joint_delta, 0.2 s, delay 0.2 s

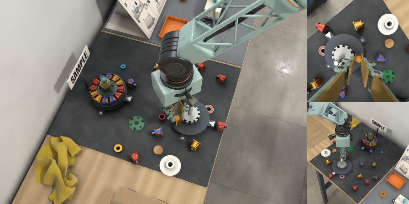R joints -12 50 90 0 40 -123, 871 181 81, -1 0 -100, 71 70 0, 21. Torso joints 165. Camera 731 649 1131, 19 -41 -89, -94 -33 -5

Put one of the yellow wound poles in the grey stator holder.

R500505502500492500491
